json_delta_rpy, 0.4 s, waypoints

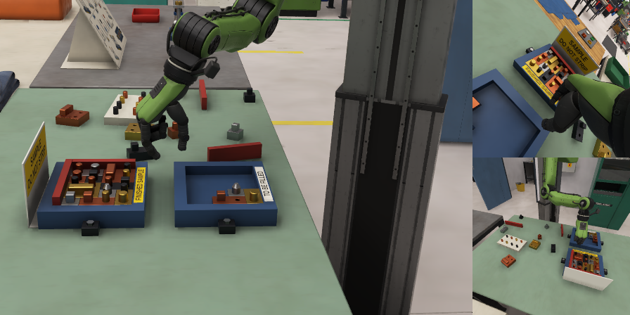R 459 -335 82, -22 14 -96, 61 -76 -25, 21, tips 15 22 124, 15 72 126, 6 43 74, -10 40 66. Base. Camera 1490 180 558, -86 -32 -39, -36 93 4

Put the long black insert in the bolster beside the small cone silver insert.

{"arm": {"position": {"x": -30.5, "y": -51.6, "z": 0.4}, "rotation": {"roll": -3.1, "pitch": 4.0, "yaw": -27.9}, "grip": 0.21, "thumb": {"thumb_x": 0.3, "thumb_y": 0.4, "thumb_z": 0.6}, "index": {"index_x": -0.1, "index_y": 0.1, "index_z": 0.0}, "middle": {"middle_x": -0.1, "middle_y": 0.0, "middle_z": -0.2}, "ring": {"ring_x": 0.0, "ring_y": -0.6, "ring_z": -0.7}}, "base": {"forward": 0.2, "left": 0.0, "turn_left": 0.0}}
